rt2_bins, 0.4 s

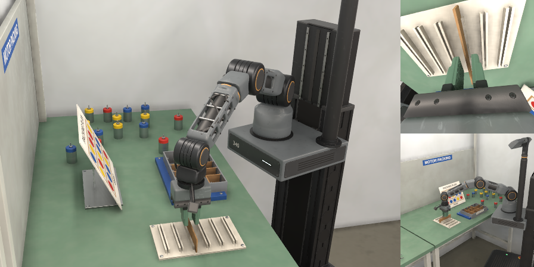R 593 296 63, 0 0 -100, 95 -31 0, 18. Base. Camera 1177 1202 770, -51 -76 -40, -84 54 3

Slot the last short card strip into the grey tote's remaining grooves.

0 128 130 116 128 128 128 207 128 128 128
